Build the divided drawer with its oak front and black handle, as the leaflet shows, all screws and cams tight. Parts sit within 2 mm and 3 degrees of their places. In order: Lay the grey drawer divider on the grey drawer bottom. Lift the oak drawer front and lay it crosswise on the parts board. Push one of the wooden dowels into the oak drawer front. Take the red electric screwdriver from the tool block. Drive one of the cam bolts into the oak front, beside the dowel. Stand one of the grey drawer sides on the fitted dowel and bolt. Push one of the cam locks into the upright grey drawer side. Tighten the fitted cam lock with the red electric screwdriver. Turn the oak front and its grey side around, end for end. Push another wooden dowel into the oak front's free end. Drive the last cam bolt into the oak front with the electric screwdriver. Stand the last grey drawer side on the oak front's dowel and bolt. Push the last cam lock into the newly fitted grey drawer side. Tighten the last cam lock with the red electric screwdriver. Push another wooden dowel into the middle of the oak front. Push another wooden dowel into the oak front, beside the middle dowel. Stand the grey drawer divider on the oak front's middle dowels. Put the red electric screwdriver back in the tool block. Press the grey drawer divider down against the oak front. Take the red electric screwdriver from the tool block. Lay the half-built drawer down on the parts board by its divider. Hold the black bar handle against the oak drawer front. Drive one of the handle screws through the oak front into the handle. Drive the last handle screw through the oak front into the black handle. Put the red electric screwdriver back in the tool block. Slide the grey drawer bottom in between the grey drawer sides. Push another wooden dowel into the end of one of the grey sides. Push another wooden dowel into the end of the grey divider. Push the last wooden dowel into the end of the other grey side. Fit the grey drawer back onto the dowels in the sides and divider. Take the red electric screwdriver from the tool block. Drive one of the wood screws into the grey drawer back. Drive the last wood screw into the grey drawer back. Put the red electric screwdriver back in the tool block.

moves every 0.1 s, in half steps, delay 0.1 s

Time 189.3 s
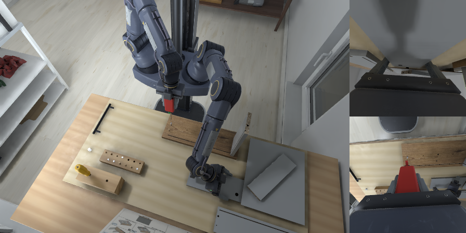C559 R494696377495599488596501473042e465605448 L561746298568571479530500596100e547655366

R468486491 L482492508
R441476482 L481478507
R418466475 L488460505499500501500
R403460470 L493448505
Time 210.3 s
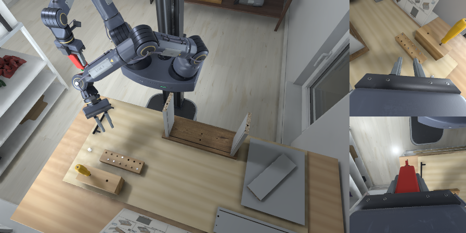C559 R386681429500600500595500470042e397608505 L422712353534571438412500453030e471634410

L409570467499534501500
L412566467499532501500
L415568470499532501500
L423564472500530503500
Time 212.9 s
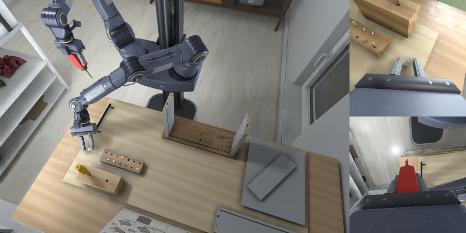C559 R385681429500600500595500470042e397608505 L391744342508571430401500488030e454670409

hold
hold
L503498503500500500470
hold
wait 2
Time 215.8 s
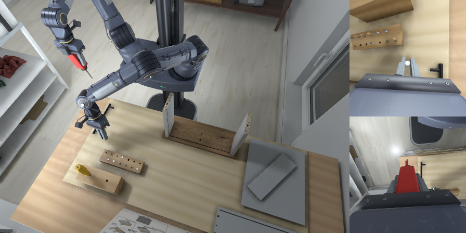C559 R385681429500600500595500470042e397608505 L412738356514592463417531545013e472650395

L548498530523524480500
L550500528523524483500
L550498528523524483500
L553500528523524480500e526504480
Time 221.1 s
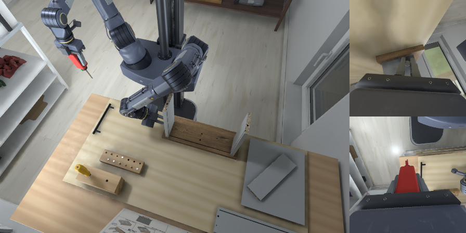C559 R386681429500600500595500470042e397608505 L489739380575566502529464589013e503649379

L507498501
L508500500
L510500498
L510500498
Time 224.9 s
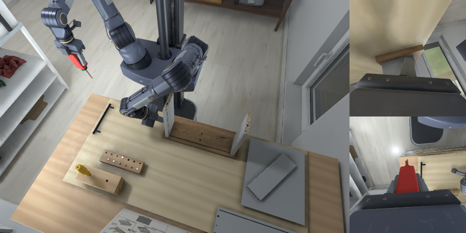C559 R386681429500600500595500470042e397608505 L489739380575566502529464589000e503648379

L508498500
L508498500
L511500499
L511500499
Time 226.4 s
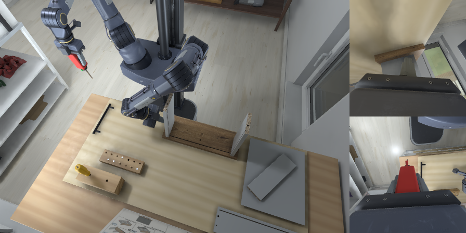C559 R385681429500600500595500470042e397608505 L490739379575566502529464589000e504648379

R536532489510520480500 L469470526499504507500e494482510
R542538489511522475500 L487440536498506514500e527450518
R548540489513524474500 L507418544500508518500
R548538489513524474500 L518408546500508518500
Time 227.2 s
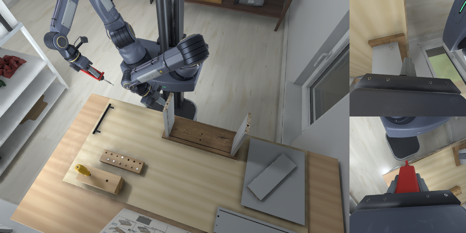C559 R401696423535593510577478441042e403602481 L490714392561579495542472586000e519625391

R546538482514524472500e515508417 L561414509494510524500
R544538480513524474500 L569424497496510526500
R544538480513524474500 L580446483496512529500
R544538480513526474500 L586470469497512530500
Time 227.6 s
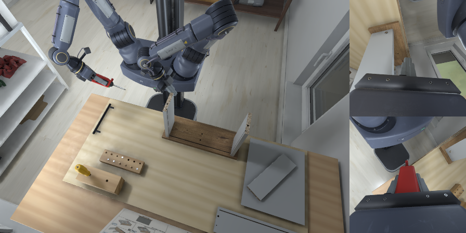C559 R410705418554583510560470426042e405604464 L501697394545588489552484584000e543610415

R543536479513526474500 L584504457497512530500
R544536478513524474500 L573534448499512528500
R544536475514524472500 L552562445504512525500
R545538473514524472500 L536582444507512522500
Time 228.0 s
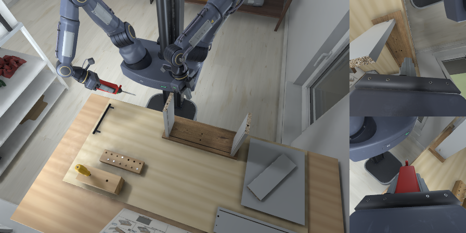C559 R419713414570571506540468414042e403610450 L517696385525596485561497579000e553604443

R542536473515524474500 L518594447510512519500
R544534475515524474500 L507598450512512516500
R545534473515526474500 L500602452514512515500e536556382
R545534473513524474500 L498600458512510513500e535566389
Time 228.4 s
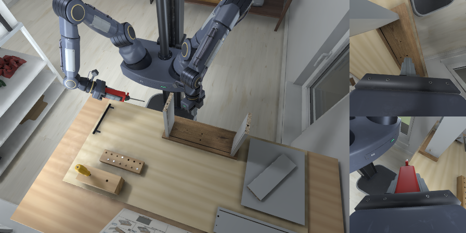C559 R428722407583555499518472406042e399619436 L522715374510599491568500574000e556609427

R545532473513524474500 L494594468511508512500
R544530472515524474500 L493582478508506509500
R545530470515524474500 L495566488
R545530470515524474500 L500550497
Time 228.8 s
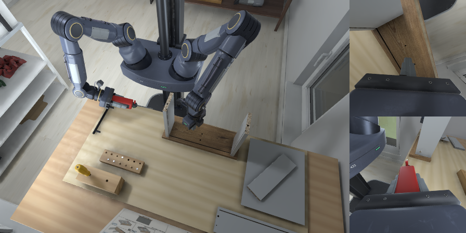C559 R437729401591539488496480402042e395631426 L522734366501600499572500569000e561621408

R544526472515524474500e492562461 L499528501500500500500
R544522475516524476500
R545516476513520479500
R546508479508514485500
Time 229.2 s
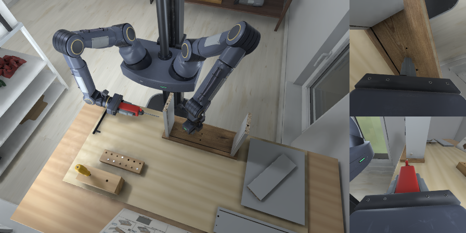C559 R446736394594524475476494403042e393644418 L521741365500600500572500569000e561626403

R546502485504506493500
R543498490501502496500
R528498496
hold
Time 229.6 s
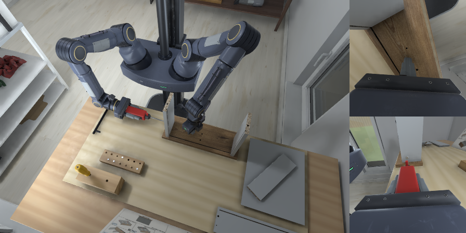C559 R455737390594518470470499405042e394649414 L521741365500600500572500569000e561626403

R499496501
hold
hold
hold
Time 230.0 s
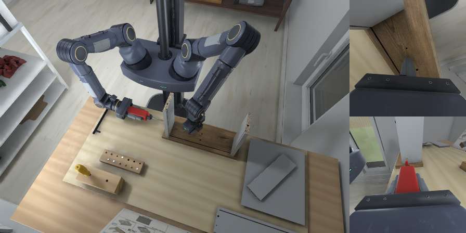C559 R456737389594518470470499405042e394649414 L521741365500600500572500569000e561626403

hold
hold
R499498501 L497498503
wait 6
L500508503
L500516503
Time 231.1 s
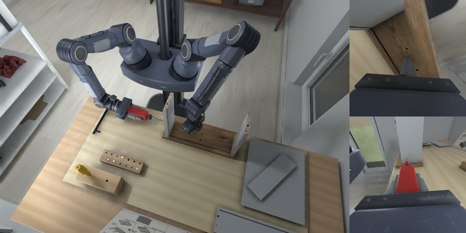C559 R456737389594518470470499405042e394649414 L521741365500600500572500569000e561626403

L500518503
L499512501
L499510501
L499514501
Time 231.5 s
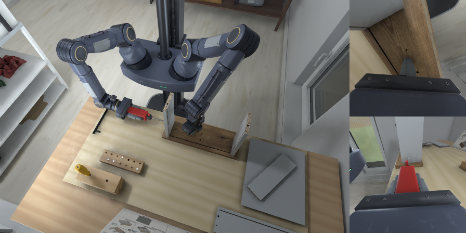C559 R456737389594518470470499405042e394649414 L521744366500600500572500569000e561627401

L499518501
L499522501
hold
hold
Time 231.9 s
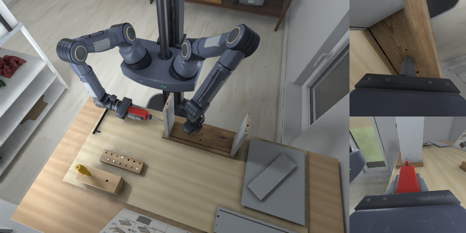C559 R456737390594518470470499405042e394649414 L521744366500600500572500569000e561627400

hold
hold
hold
hold
hold
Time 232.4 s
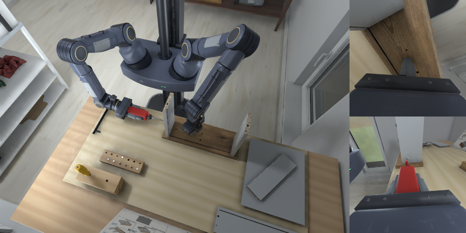C559 R456737390594518470470499405042e394649414 L521744366500600500572500569000e561628400

hold
hold
hold
R506498500
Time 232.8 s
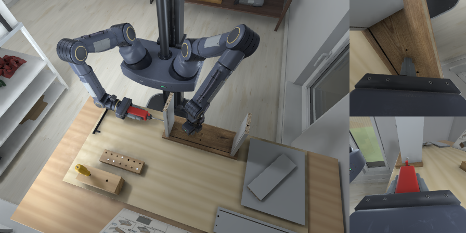C559 R456737390594518470470499405042e394649414 L521744366500600500572500569000e561628400

R510500498
R513500498
R513500498
hold
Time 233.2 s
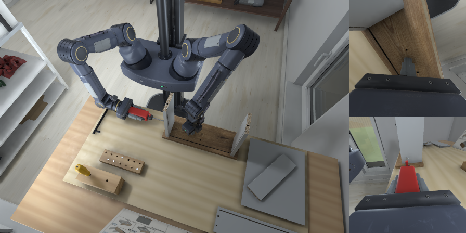C559 R458737389594518470470499405042e395650413 L521744366500600500572500569000e561628400

hold
hold
hold
R503498500
R507500498
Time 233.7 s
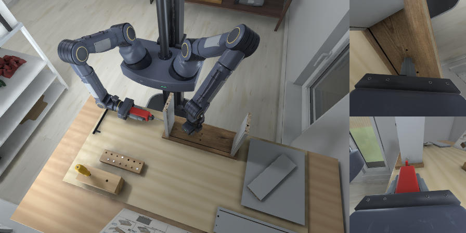C559 R459738389594518470470499405042e395650413 L521744366500600500572500569000e561628400

R508500500
R507500498
R506498500
R506498500
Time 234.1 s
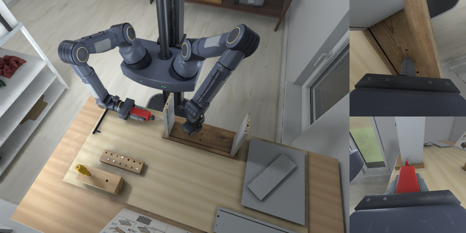C559 R460738389594517470470499405042e396650413 L521744366500600500572500569000e561628400

R507498498
L500524503
R508498497
R510500498
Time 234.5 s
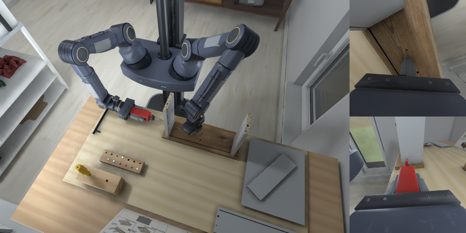C559 R460738389594518470470499405042e396650413 L521744365500600500572500569000e561628400

hold
R510498498
R511498497
hold
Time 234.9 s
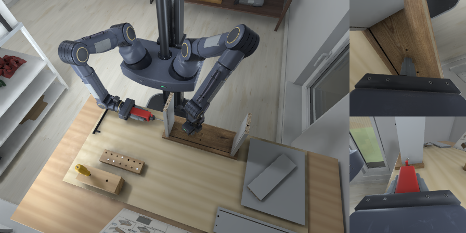C559 R460738388594517470470499405042e396650412 L521744365500600500572500569000e561628400

hold
hold
R513498498
hold
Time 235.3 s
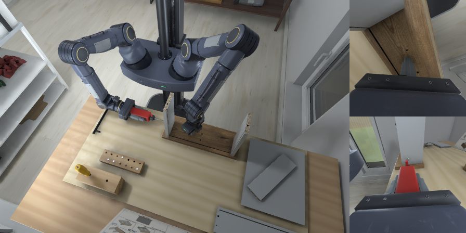C559 R460738388594517471470499405042e396650412 L521744365500600500572500569000e561628400

R514498496
hold
hold
hold
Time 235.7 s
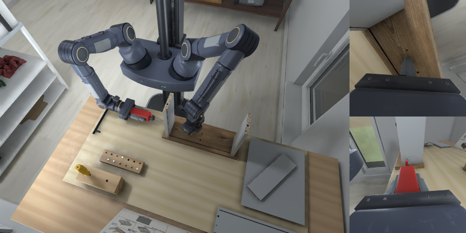C559 R460738388594518471470499405042e396650412 L521744365501600500572500569000e561628400

hold
R517498496
hold
hold
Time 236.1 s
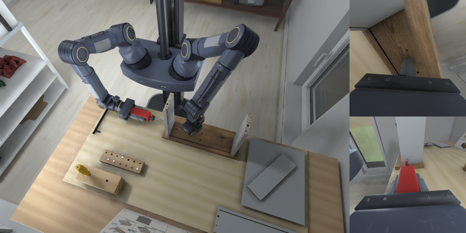C559 R460738388594518471470499405042e396650412 L521744365501600500572500569000e561628400

R518498495
hold
hold
hold
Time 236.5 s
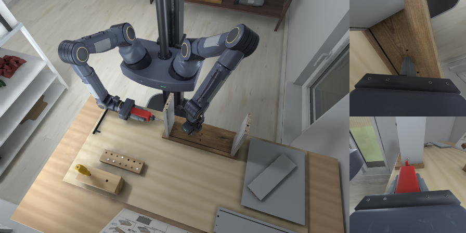C559 R460738388594518471471498404042e396650412 L521744365501600500572500569000e561628400

R520498496
hold
hold
hold
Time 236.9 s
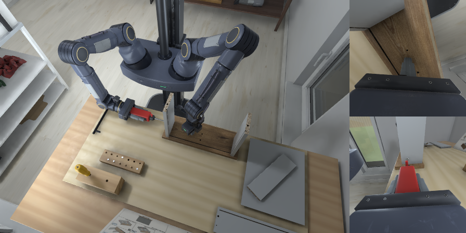C559 R460738388594518470470498405042e396650412 L521744365501600500572500569000e561628400

hold
R521498495
hold
hold
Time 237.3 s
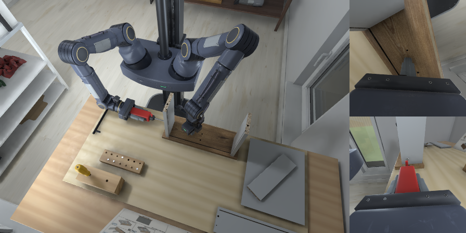C559 R460738388594518471471498404042e396650412 L521744365501600500572500569000e561628400

R520498496
R513498498
R503498500e507498498
R496498502500500500500
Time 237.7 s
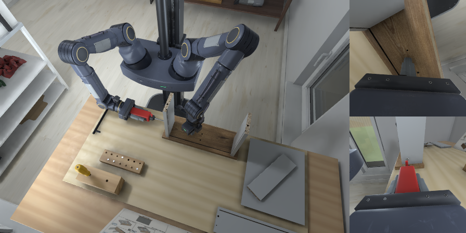C559 R460738388594518471470499405042e396650412 L521744365500600500572500569000e561628400

R488498505
R482496505
R481496507
R488498505
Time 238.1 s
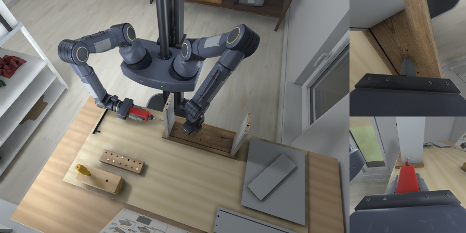C559 R458737389594518471470498405042e396650413 L521744365500600500572500569000e561628400

hold
R500498500
hold
hold
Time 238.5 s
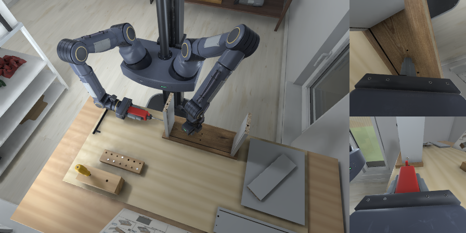C559 R456737390594518470470498405042e395649413 L521744365500600500572500569000e561628400

hold
hold
R501500499
hold
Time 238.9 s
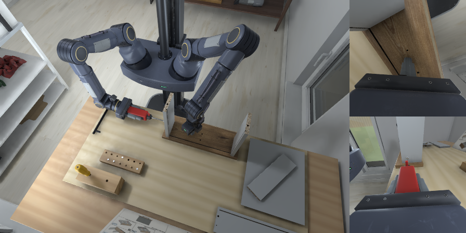C559 R456737390594518470470498405042e395649413 L521744365500600500572500569000e561628400

hold
hold
hold
hold
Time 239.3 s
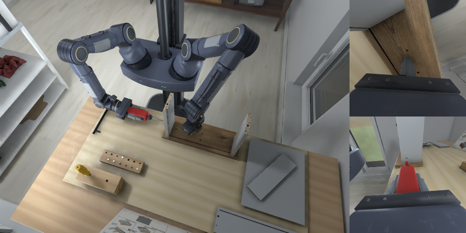C559 R456738389594518470470498405042e395650413 L521744365500600500572500569000e561628400

hold
R492488503 L503502503
R483478507 L503480503
R478472510 L502458504
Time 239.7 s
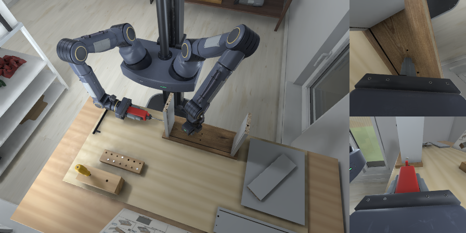C559 R455736389594518470470498405042e395649414 L521744365500600500572500569000e561628400

R479474511499498499500 L497444500500500500518
R485484508 L479454479501494501500
L460468454504486504500
L441482434505482507500
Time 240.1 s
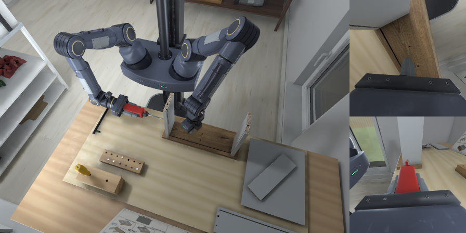C559 R452732391594518471471498404042e393644417 L518734363500600501570500571000e560623405

L430488425506482508500
L421492427505482510500
L417492431505482510500
L412492440503482508500
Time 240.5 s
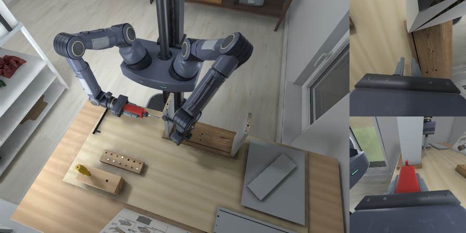C559 R452732391594518471471498404042e393645417 L503732348493600505560500580018e555630394

L405494445503484508500
L401494449505484510500e447546448
L404494452505484510500e446548452
L401496452503484511500
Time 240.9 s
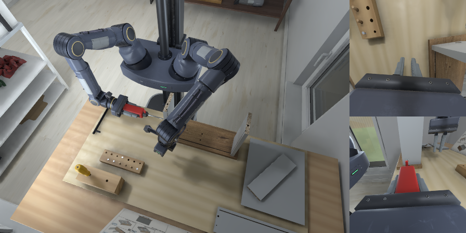C559 R452732391594518471471498404042e393645417 L483730337486599508550500586018e544639383

L400496453503484511500
L400496453504482514500
L401496455505482515500
L402498453505482515500
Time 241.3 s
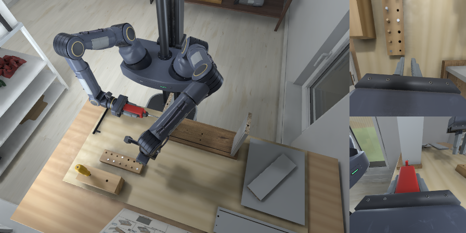C559 R452732391594518471471498404042e393645417 L463730327477597510539500592018e530648376

L411502458505484515500
L448518475503488511500
L477532490
L499524499
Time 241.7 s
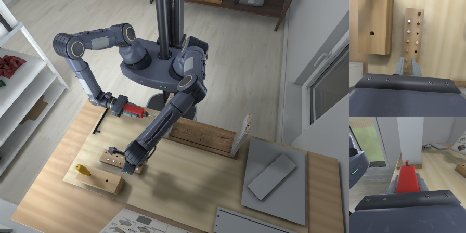C559 R452733391594517471471498404042e393645417 L447732320468594511530499595018e517659372

hold
hold
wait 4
R500498503
hold
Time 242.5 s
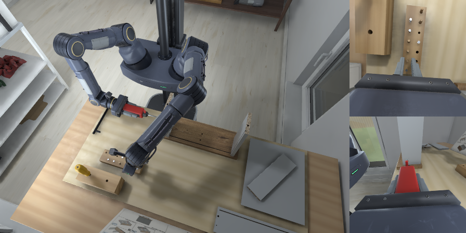C559 R452733391594517471471498404042e393645417 L447734320468594511530500595018e516661371

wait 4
L500508503
L499518501
L499524501
L500522503
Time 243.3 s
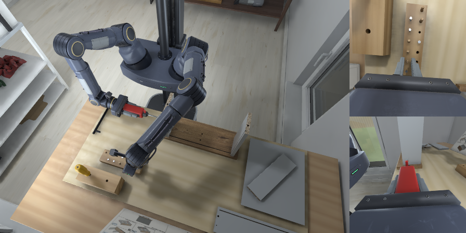C559 R452733391594517471471498404042e393645417 L447737320468594511530499595018e516662371

L500514503
hold
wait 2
L501498501500500500482
hold
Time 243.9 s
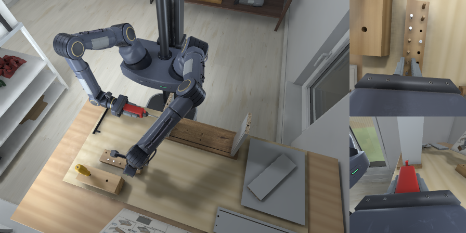C559 R452733391594517471471498404042e393645417 L447740320468594511530499595018e516664371

hold
hold
L502498504
hold
hold
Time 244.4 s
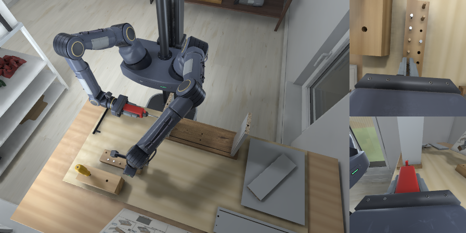C559 R452733391594517471471498404042e393645417 L447740320468594511530499595006e516664371

hold
hold
L500494503
L500474503
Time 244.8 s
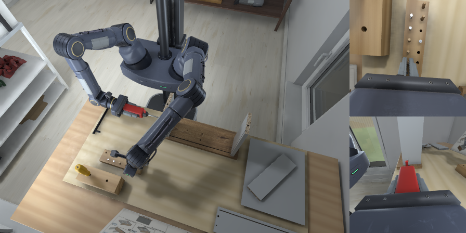C559 R452733391594517471471498404042e393645417 L447740320468594511530499595006e516664371

L503454503
L513450509500498500500
L529460515500494500500
L560478529500490500500
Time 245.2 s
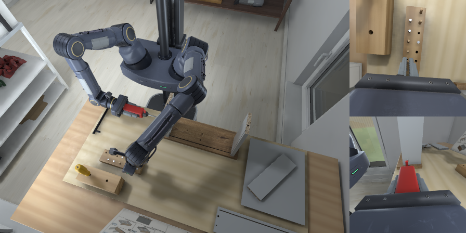C559 R452733391594517471471498404042e393645417 L448733320468594510530500596006e517659372

L587492540500486500500
L601500549500482500500e601452531
L602500551500482500500
L601500549503482500500
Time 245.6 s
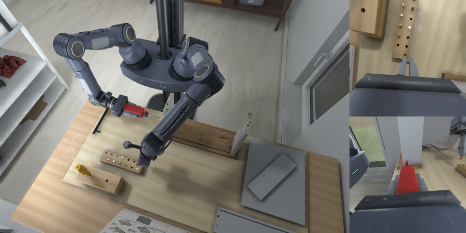C559 R452733391594517471471498404042e393645417 L464730327467594507520500598006e535648376

L603500549503482500500
L603502549501482499500
L601502549500482500500
L601502549500482500500
